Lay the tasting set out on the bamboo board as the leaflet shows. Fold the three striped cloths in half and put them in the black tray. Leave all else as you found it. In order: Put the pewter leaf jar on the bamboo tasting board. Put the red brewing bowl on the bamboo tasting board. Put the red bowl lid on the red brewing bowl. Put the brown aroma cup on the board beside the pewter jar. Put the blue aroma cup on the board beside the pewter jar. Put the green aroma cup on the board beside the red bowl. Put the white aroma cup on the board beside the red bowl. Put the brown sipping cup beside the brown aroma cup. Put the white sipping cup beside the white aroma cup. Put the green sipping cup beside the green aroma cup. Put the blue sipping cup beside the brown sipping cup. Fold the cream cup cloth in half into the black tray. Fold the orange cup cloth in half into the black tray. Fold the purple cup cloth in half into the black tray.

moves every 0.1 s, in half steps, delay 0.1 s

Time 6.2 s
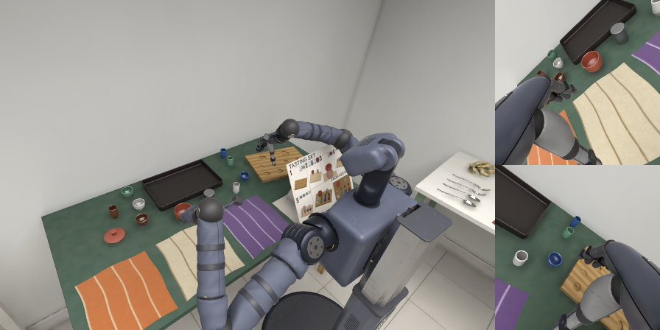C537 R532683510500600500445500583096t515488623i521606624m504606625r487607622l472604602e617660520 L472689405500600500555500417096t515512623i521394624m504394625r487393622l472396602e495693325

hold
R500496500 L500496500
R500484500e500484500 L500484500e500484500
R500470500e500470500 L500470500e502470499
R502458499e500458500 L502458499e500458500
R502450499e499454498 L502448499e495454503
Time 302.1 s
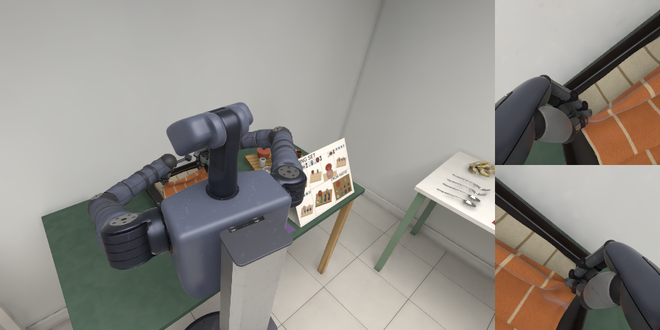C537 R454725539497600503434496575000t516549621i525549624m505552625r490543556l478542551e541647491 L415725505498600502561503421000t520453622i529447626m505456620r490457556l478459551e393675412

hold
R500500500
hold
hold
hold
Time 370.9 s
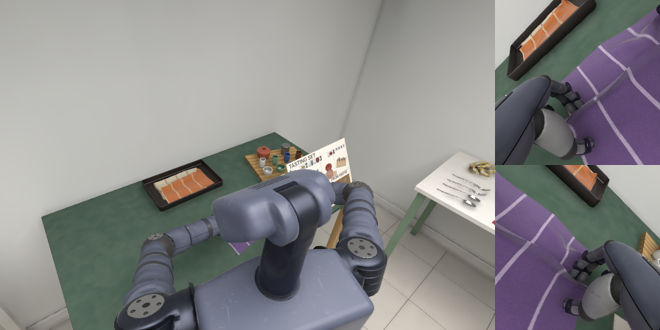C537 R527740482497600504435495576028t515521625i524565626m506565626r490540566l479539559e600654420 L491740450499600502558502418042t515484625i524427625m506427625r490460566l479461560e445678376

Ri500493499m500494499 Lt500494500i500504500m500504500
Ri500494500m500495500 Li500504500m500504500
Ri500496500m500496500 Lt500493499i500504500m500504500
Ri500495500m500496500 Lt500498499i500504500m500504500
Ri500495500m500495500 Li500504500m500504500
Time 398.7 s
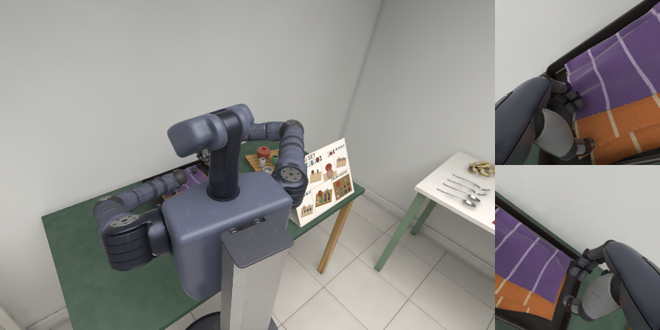C537 R459705528498600503437496578030t515524624i523569625m506569625r490540566l479539560e552637490 L420738497494600505575508434045t515485625i524425625m506425626r490460566l479461559e396678412

L500482500
L500472500t499499500
L500462500
L500458500
L499456498498502501500e488476503
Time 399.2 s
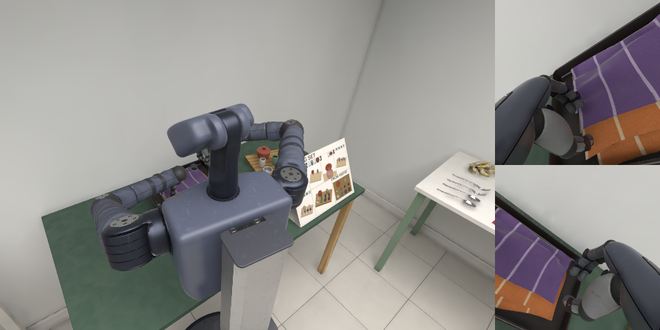C537 R459705528498600503437496578030t515524624i523569625m506569625r490540566l479539560e552637490 L420732497494600506575508434041t515481625i524425625m506425626r490460566l479461559e395675412

L502444499497512499500e479466502
L503434498496520498500e472466495
L502430496497524495500e468462492
L502434496494524494500
L502458499
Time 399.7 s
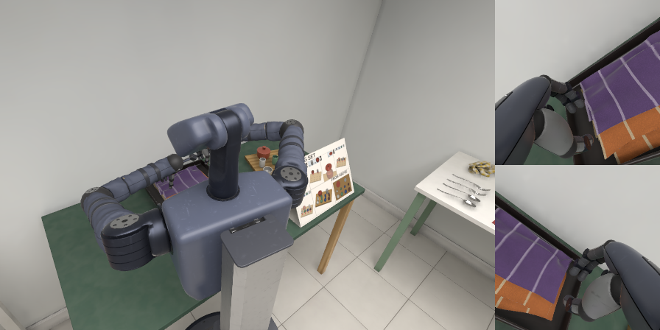C537 R459705528498600503437496578030t515524624i523569625m506569625r490540566l479539560e552637490 L420716497496600504566506425041t515481625i524425625m506425626r490460566l479461559e389667411

L502488499499504498500
hold
L500500500
L500502500t500495500i500504500m500505500
L503522501504498502500t500487500i500512500m500513500
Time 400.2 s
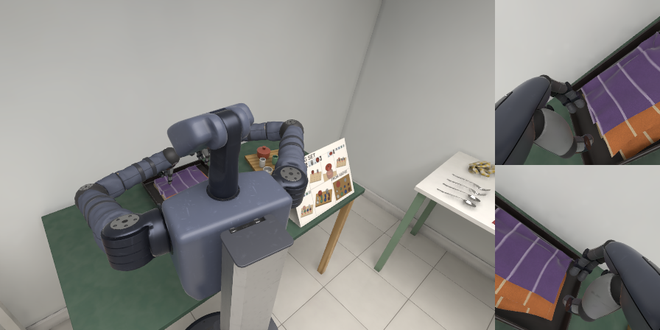C537 R459705528498600503437496578030t515524624i523569625m506569625r490540566l479539560e552637490 L421711496498600503561503421041t515481625i524425625m506425626r490460566l479461559e387664411

L508542502505496504500t500487500i500512500m500513500
L511552502505494504500t501494499i499503500m500503499
L509552503506492506500t502482494i498509497m499508496r500500498l500500499
L508552502506494506500t500494498i499504499m500504499r499500500l501500500
L508550502506494506500t501487496i499508498m500508498r500500498l500500498
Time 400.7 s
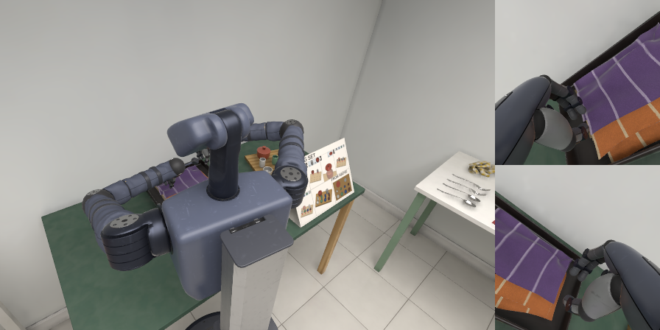C537 R459705528498600503437496578030t515524624i523569625m506569625r490540566l479539560e552637490 L423723497494600507564509424006t516461622i523440624m506440623r490460565l479461559e390670411

L506540501t502483493i499509497m500509496r500500497l500500497e514516503
L504530499t499508503i501497502m500497502r500500501l500500501e507508500
L500524500l500500502
L499526498t499513504r500500502
L499526498r500500501
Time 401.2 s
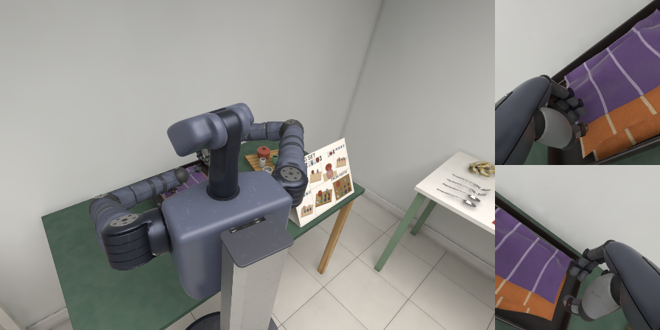C537 R459705528498600503437496578030t515524624i523569625m506569625r490540566l479539560e552637490 L424732498492599509566512426009t515464624i523440626m506440625r490460566l478461559e394675411

L500524500m500499500
L500518500
L500514500
L500512500
L500510500
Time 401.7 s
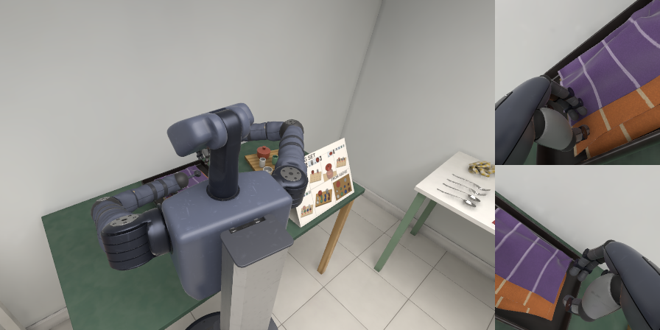C537 R459705528498600503437496578030t515524624i523569625m506569625r490540566l479539560e552637490 L423738497492599509566512426013t515467624i523439626m506439625r490460566l478461559e395678411

L502506499
Li500500499
hold
L500504500t500501500
Lt500505500i500496500m500496500
L498504501499500498500t500515500i500488500m500486500
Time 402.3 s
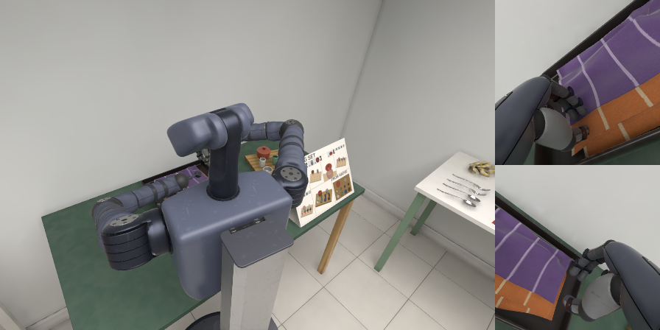C537 R459705528498600503437496578030t515524624i523569625m506569625r490540566l479539560e552637490 L424739497492599509566512426013t515467624i523439625m506439625r490460566l478461559e396678411

L495504503t500519500i500488500m500483500
L493504504496500498500t500519500m500485499
L495504503t500515500m500494500
L498504504499500498500t500511500m500502500
L496504505499500498500t500508501m500504501
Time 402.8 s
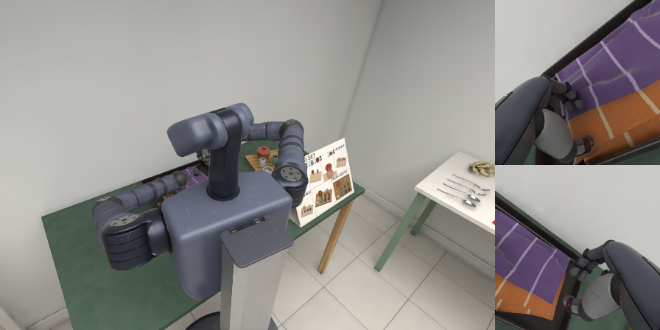C537 R459705528498600503437496578030t515524624i523569625m506569625r490540566l479539560e552637490 L422739499493600507566510426045t515484623i523426625m506421625r490460566l478461559e396678411

L495504503t500505501m500504500
L495504503t501503501m500502500
L495504503t501500501
L494504506t500498501
Lt500496501
